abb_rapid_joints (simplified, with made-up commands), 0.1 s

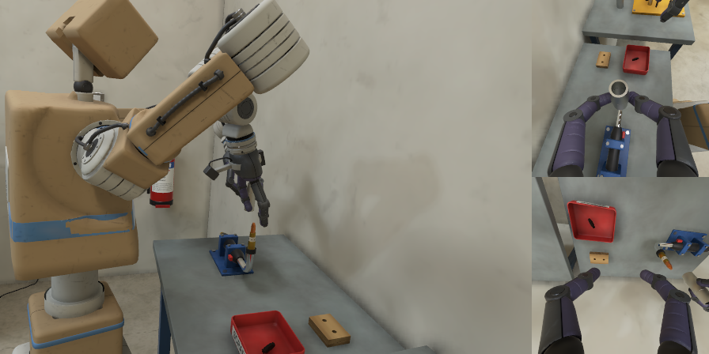R joints 150 44 -110 144 -70 22 108, 315 -258 286, 34 3 -94, 14 99 8, 59, tips 0 -38 146, 0 37 146. L joints 92 9 -70 78 -68 14 161, 417 -78 265, -4 -70 -71, -100 6 0, 19, tips 0 17 145, 0 -18 145. Torso joints 492. Base. Camera -128 -883 537, 58 79 -22, 81 -57 10
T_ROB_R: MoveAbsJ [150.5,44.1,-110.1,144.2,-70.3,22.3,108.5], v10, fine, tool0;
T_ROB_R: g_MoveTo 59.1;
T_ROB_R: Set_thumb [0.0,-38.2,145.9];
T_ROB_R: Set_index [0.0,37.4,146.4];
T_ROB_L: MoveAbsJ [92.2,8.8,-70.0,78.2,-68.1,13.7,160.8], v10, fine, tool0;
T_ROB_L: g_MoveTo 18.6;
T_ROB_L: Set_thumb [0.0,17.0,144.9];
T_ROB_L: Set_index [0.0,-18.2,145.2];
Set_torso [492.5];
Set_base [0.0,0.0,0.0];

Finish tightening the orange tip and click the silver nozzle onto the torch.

T_ROB_R: MoveAbsJ [150.6,44.2,-110.0,144.3,-70.3,22.4,108.5], v10, fine, tool0;
T_ROB_R: g_MoveTo 59.3;
T_ROB_R: Set_thumb [0.0,-38.7,145.7];
T_ROB_R: Set_index [0.0,37.6,146.4];
T_ROB_L: MoveAbsJ [92.5,4.7,-70.5,75.1,-67.0,12.3,161.3], v200, fine, tool0;
T_ROB_L: g_MoveTo 3.9;
T_ROB_L: Set_thumb [0.0,-23.9,117.0];
T_ROB_L: Set_index [0.0,36.9,97.2];
Set_base [0.1,0.0,0.0];
